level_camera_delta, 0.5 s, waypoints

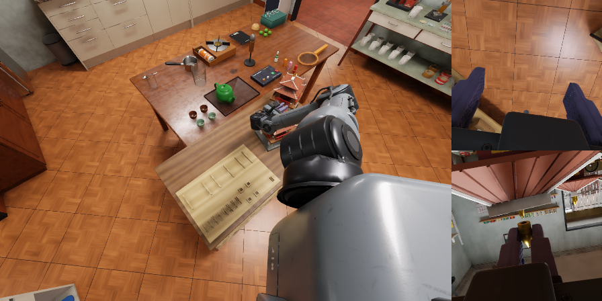R 309 714 680, 75 19 63, -64 -1 76, 14. L -245 744 -509, 0 100 0, 18 0 98, 94. Base. Head -80 60. Camera 1812, 0 87 50, 100 0 0

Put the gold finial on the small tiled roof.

R500509499499499502486 L500500500 B500500500 E501500
